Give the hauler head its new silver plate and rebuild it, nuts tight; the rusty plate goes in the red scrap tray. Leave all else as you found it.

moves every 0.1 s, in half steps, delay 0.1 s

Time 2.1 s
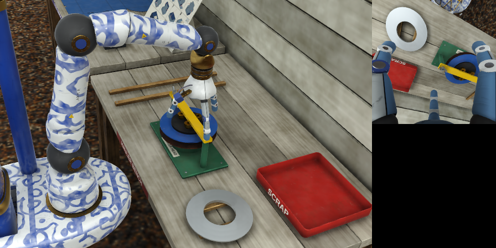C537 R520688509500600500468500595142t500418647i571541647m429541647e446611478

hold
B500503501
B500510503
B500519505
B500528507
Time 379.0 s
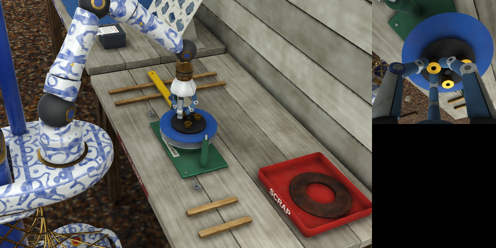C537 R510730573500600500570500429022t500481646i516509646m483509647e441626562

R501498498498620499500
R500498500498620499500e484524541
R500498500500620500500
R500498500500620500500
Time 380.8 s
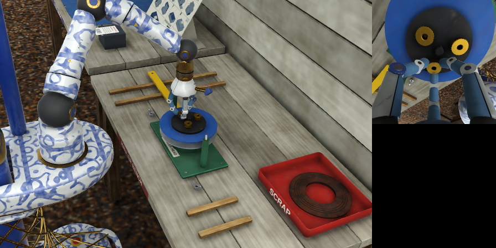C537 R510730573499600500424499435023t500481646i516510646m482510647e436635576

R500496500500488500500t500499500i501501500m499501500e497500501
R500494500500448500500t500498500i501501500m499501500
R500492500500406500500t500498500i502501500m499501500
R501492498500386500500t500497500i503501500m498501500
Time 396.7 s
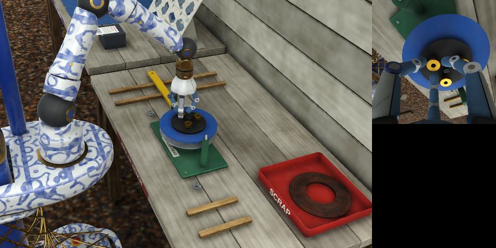C537 R510728573500600500587500451032t500476646i521512646m479512647e441625561

R500500500500380500500
R498500499500380500500e508492477
R500498500500380500500
R500500500499382502500
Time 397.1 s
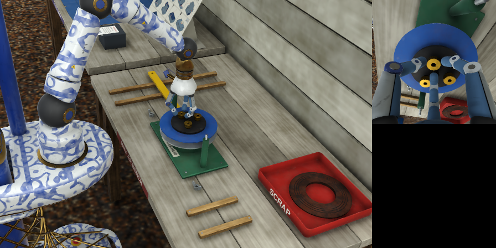C537 R510728573500600499593500536032t500476646i521512646m479512647e443623554

R500500500499380502500
R500498500500380500500
R500498500502380501500
R500500500500380500500
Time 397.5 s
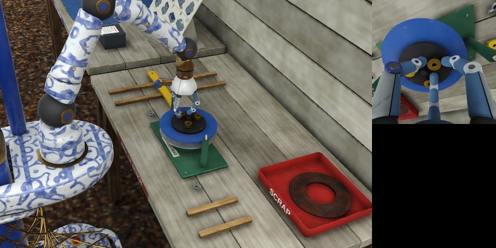C537 R510728573500600500521500598032t500476646i521512646m479512647e447621548

R500500500500380500500e508498486
R500500500500380500500
R500500500500380500500
R500500500500380500500
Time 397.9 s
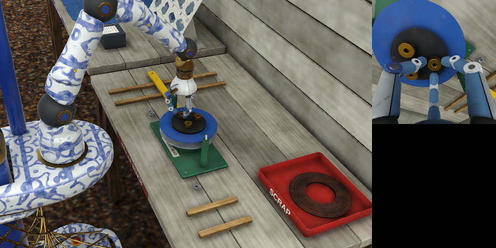C537 R510728573500600500447500585032t500476646i521512646m479512647e448621545

R498500499500380500500
R500506500500380500500
R500512500500388500500
R500510500500428500500
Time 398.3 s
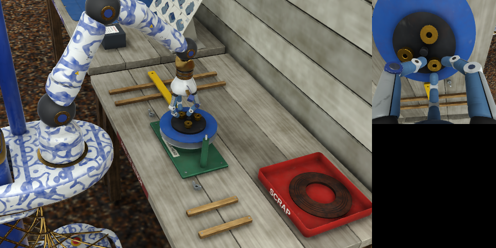C537 R510729573500600500401500513032t500476646i521512646m479512647e451621541

R500504500500472500500
hold
hold
hold
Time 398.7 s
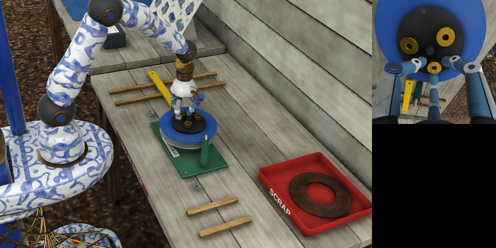C537 R510730573500600500402499481032t500476646i521512646m479512647e452621540

hold
R500500500500502500500t500504500i496498500m505497499
R500500500500504500500
R500500500500504500500t500504500m505497499
R500498500500504500500t500504500i496498500m500500499
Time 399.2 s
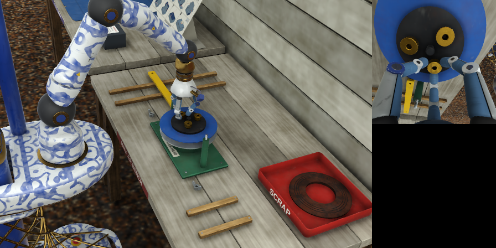C537 R510730573500600500402499483026t500479646i519511646m482511647e452621540

Rt500504500i501500500
R500500500500510500500t500502499i497498498m504498498
R500500500500548500500t500505497i492495496m510494496e492500514
R498500499500588500500t500508496i487493494m514492494
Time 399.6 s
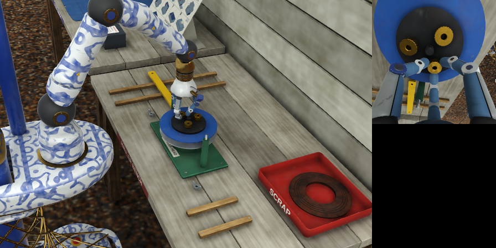C537 R510730573499600500400499490024t500481646i518510646m482511646e452621540

R500498500500608500500i487494494
R501498498500612500500t500510496i485494493m513492494
R501500498500612500500t500511495i483494492m514491493
R500500500500612500500i482493491m515490492
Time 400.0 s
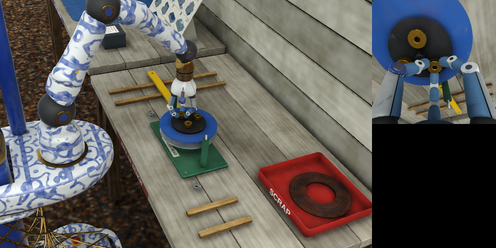C537 R510730573500600500422500563022t500482646i518509646m484510646e450621544

R500500500500610500500t500506497i486496494m510493495
R500500500500610500500t500507497m511492495e488504523
R500498500500612500500t500509496i484495493m512492494
R500498500500612500500t500511495i483494492m514491493
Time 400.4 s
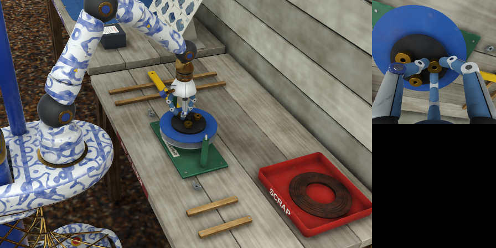C537 R510730573500600500492500600022t500482646i518509646m484510646e448622548

R502500501500612500500i482494492m515491492
R502500501500612500500i482494491
R502498501500610500500
R502498501500612500500e487506529
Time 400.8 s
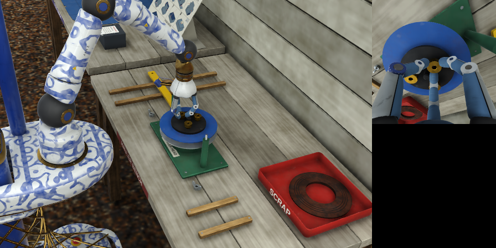C537 R510730573499600500568501574022t500481646i518509646m483509646e446623552

R502500501500612500500
R502500501500612500500
R502500501500612500500t500513494i481496491m511489493
R502500501500612500500
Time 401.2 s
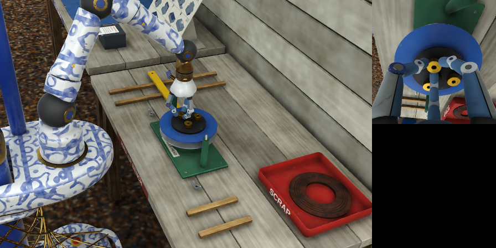C537 R510730573499600499600501501022t500481646i518508646m484509646e443624558

R503500499501612498500e486514531
R503498499501612498500
R503498499500612500500
R503500499500612500500
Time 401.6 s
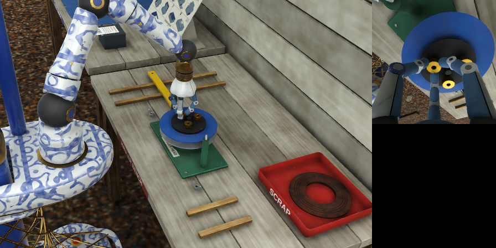C537 R510730573499600500562500421022t500481646i517507645m485512646e440628565

R501500498500612500500t500512494i485499494m509486493
R501500498500612500500t500513494i483499493m510483492e485524539
R498500499500612500500i485500494m508480492
R497500501498614499500t500514493m508479492
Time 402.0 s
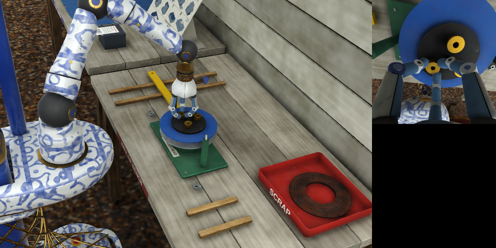C537 R510730573499600500495500400021t500480646i514507644m487515646e438631571

R497500501500612500500i488499495m506477492
R497500503500604500500
R498500505500566500500i492498497
R498502505500526500500t501515493
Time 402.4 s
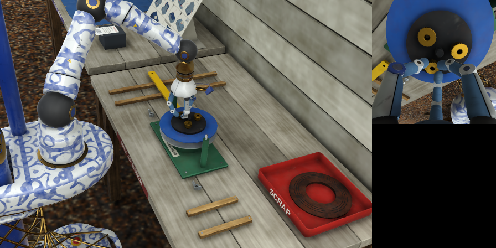C537 R510730572500600500428500431019t500480646i510509643m490516645e435636578

Rt501514494i496499499m502479495
Rt500508497i502502502m498485498
R500500500500500500500t500507497i504502502m496487499
hold
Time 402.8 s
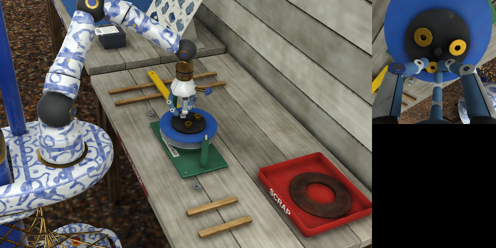C537 R510729572500600499424500435019t500480646i511510644m490516645e435637579

hold
R501504503i498496498
Rt500503499m502493498
R501506503t500501500m503494498
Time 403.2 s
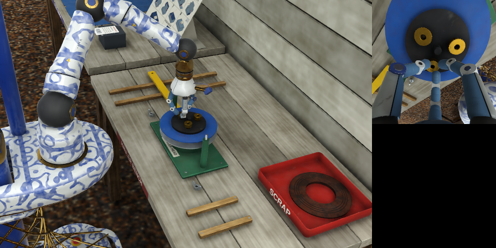C537 R510729572500600500424500435017t500485644i513509644m486512645e435637579

R500508504t500497501i502500500m500496499
R500510504499496502500t500493502i507504502m495499500
R500510504499494502500t500491503i509505503m493501501
R500508504500480500500t500489503m492501502
R499498502500440500500t500491503m493499502
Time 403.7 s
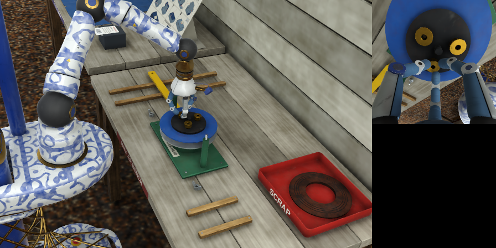C537 R510729573500600499425499434024t500481645i517510645m484513645e435637579

R501488498500400500500t500497501
R501488498499384502500t500501500m499499500
R500496500499382502500
R500500500500382500500e512476464
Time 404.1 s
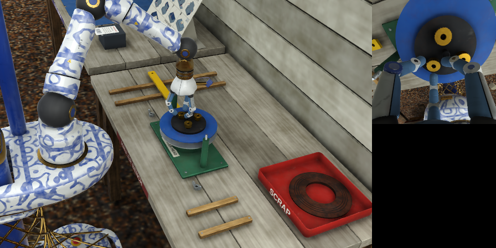C537 R510728573500600499476499403034t500474647i521512646m478512647e436632572

R501500498502382501500m501500500
R500500500500382500500
R500498500500382500500
R498498499500382500500
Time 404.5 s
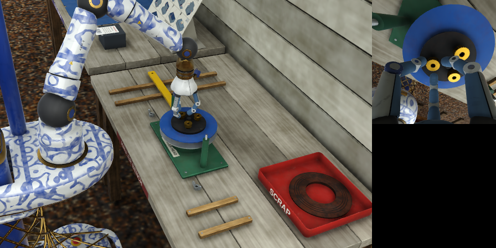C537 R510728573500600500559500419033t500475647i521512646m478512647e439627564

R500502500499382502500e514490473
R500510500499384502500
R500514500500398500500
R501508498502440501500
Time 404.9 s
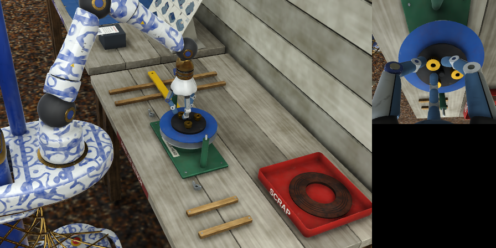C537 R510729573499600499600501492033t500475647i521512646m479512647e442624558

hold
R501502503500498500500
Rm501505501
Rm501506501
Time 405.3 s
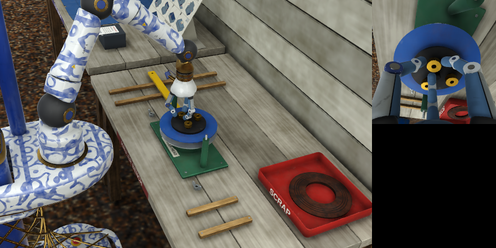C537 R510730573499600500598501519032t500475647i521512646m478508646e444624556

Rm501506501
Rm501507501
Rm501508501
Rt500501500m503508501
Rt500505500i496498500m506502500
R504500502500502500500t500505500m506501500
R504500502500504500500t500505500i496497500m506501500
R502500501500506500500t500501500i496497500m501503501
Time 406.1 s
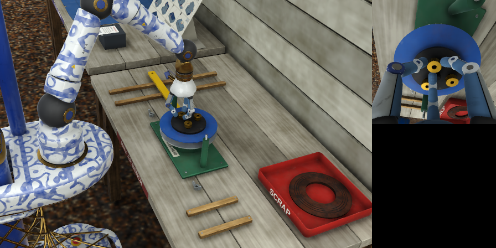C537 R510730573499600499598501519026t500479647i519511647m481508646e444624556

Rt500505498i496498498m505500498
R502500501500504500500t500510496i490495495m511496495
R503500499500532500500t500514493i484492491m517492491
R501500498500574500500t500514493i484492491e490508522
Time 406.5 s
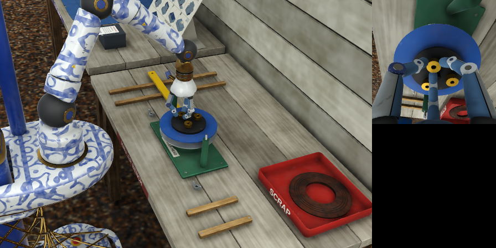C537 R510730573499600499599501516023t500480647i517510647m482508646e444624557

R502500501501604498500
R502498501501614498500t500513494i481495491m512489492
R502498501500614500500i481498492m510485492
R502498501500616500500i481501492m508481492
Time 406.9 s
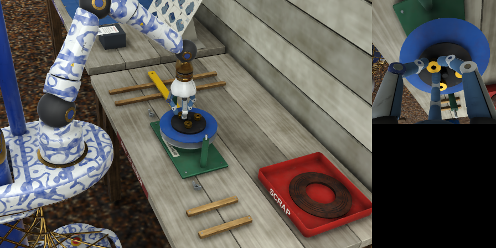C537 R510730573499600500589500454022t500480646i519504645m488514645e441626561

R501498498500596500500i482504494m506478492e485516533
R499498497500566500500
R498500499500546500500i486501495m506477492
R497500501500540500500
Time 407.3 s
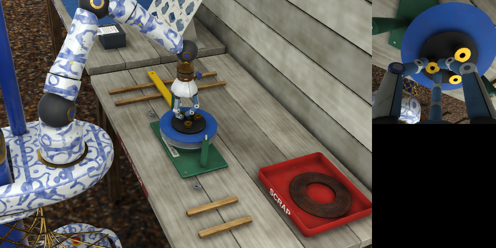C537 R510730573499600500541500409021t500479647i514508645m489515645e439629567

R500498500500492500500i491498496
hold
hold
R496500500t500516493i496496498
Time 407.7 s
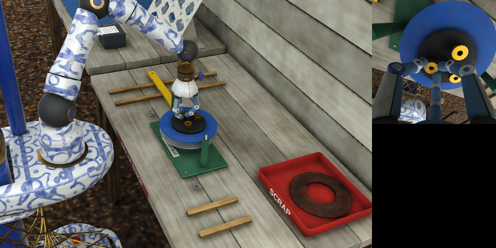C537 R511730573499600500538500408020t500478647i509511644m487513646e440629567

hold
Ri497495498
R500500500500500500500
Ri498495498m507479491
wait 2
R500500500t500517492i499496499
hold
Ri500496499
hold
Rt500516493i500496500m509484492
R497500501t500507497i500499500m504494497
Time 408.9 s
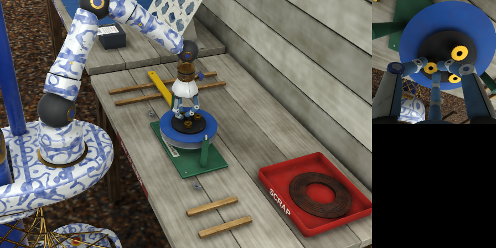C537 R511730573500600500538500408020t500478647i510509644m487513646e440629567

R495500502500498500500t500499500i499501500m499500500
Ri500501500
R496500500499496502500t500498500i501501499m498499500
R496496500499462502500t500498500i501500500m497499500
R495490502500418500500t500497500i502501500m497500500
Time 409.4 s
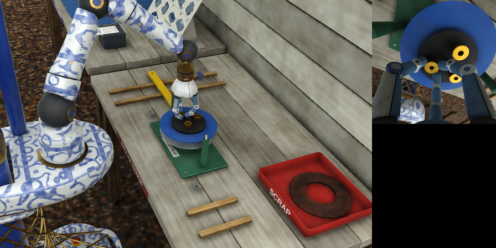C537 R510730573499600500542500409025t500475647i512511644m486515646e440628566

R493490501500390500500t500499500
R493494501500382500500i501499499
R497498501502382501500
R500500500502384501500e511490474
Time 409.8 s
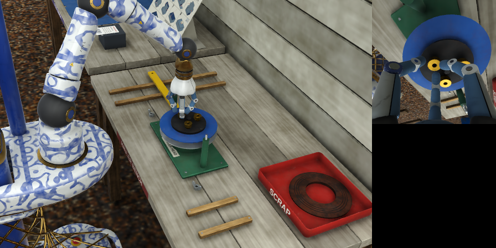C537 R509729573499600500590500456028t500474647i514512644m483515646e441625560

R500500500500382500500
R500500500500382500500i503501501m498500500
R500498500500382500500t500501499i505501502m497499500
R500500500500382500500i506501502m496498500
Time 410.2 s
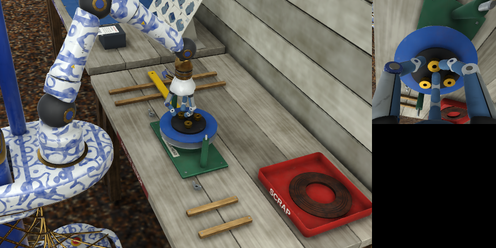C537 R509729573499600500592501540028t500474647i514511644m483515646e443623554

R500506500500382500500
R500512500500384500500i503501501
R500510500500416500500
R500504500500462500500
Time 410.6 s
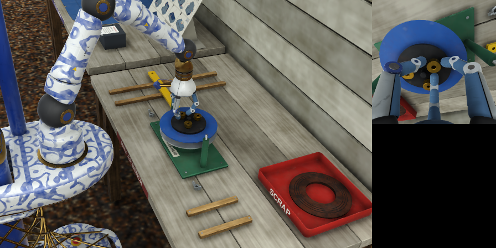C537 R509730573499600500530500596032t500475646i520512646m479513646e446622549

hold
hold
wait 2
R498502499
hold
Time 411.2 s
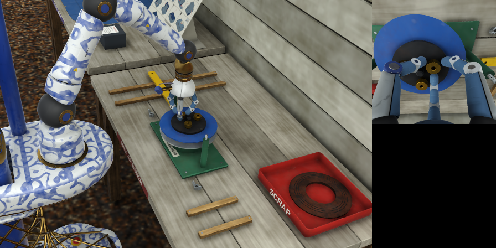C537 R509730573499600500513500599033t500475646i521513646m479513646e447622549

hold
R500500500500502500500
R500500500500504500500t500504500i497498500m503498500e497502507
hold
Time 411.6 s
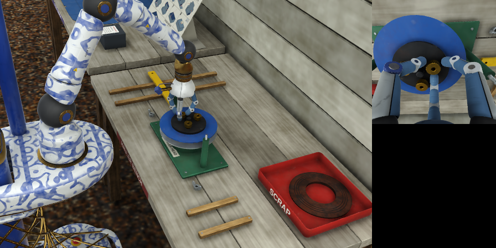C537 R509731573499600500514500599033t500475646i521512646m479513646e447622549

R500500500500504500500t500504500i497498500m503498500
Rt500504500i497498500m499500500
R500500500500510500500t500505500i497498500
R500500500500548500500t500499500i496498500
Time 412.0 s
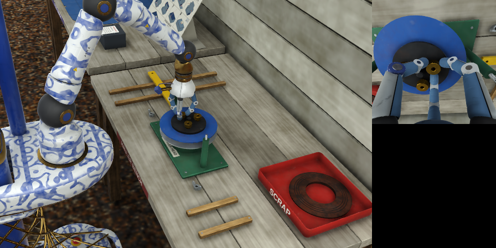C537 R509731573499600500517500599026t500480647i517510646m480512647e447622550

R500500500500588500500i496498500
R500500500500608500500t500505498i496498498m504497498
R500498500500612500500t500511496i490495494m511494495
R501498498500612500500t500514494i485492491m516490492e488508527
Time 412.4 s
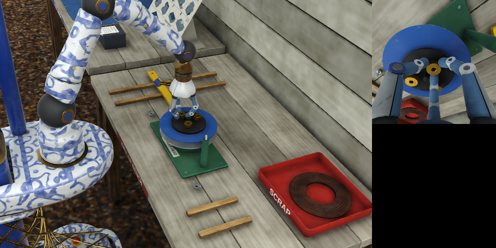C537 R509731574499600500572501569024t500481646i516508647m480512646e445623552

R501500498500612500500t500511496i486494493m512489494
R501500498500614500500t500511495i483496492m509484494
R500500496500610500500t500512495i482500492m505479494
R498500495500584500500t500512494i483502493m502476494
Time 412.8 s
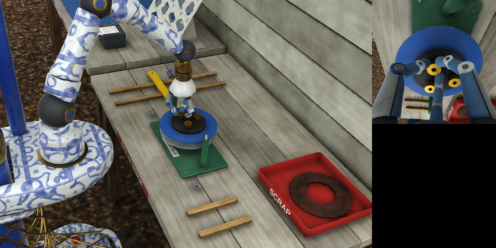C537 R509731574500600500600500495020t500483646i516501645m490519644e442624558

R499500493501556503500i484506494m501474494
R497500492501542503500t501512494i484509495
R499498497499488497500t501512494i485511496
R495498496499472497500
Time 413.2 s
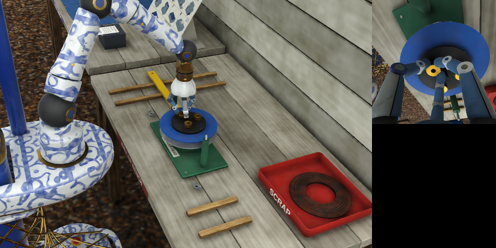C537 R510731575499600500591501459018t500484646i513502644m493520643e442626561

hold
Rt501512494i487503495
hold
R494500493499516502500t501513494i490497495m502475493
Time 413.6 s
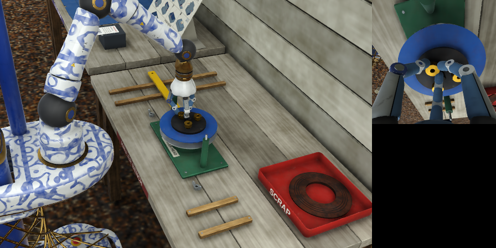C537 R510731575501600500595499470019t500483646i510510644m489518645e441625560

R494500493499558502500
R494500493501594503500t501514493
R492498494501610503500t501514493m498476495e484514532
R489498495500600500500t500512494i490491493m502484495
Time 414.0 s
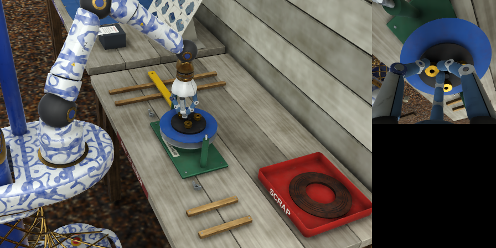C537 R511731575500600501572500430017t500483646i510509644m494519643e441626563

R488498497498572499500
R488498497499550502500
R487498499499540502500i486497493m496483499
R488500501499538502500m492484501
